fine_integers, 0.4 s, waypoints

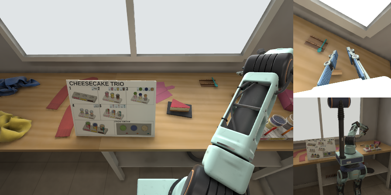R 694 -470 1020, 71 2 -70, 47 -75 46, 38. Base. Camera -1 135 1533, 67 0 -74, 0 -100 0
69446,-47009,101988,25074,9512,10585,3780,0,0,0

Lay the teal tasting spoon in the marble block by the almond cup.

73939,-39009,100335,27963,3758,11726,3781,2,-8,0
